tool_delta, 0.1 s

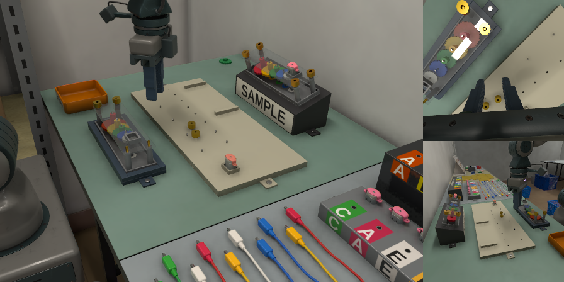R -109 364 774, -1 100 0, 23 0 97, 28. Camera 1275, 1 53 85, 100 -1 0

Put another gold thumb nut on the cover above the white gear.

R462503504500499443500
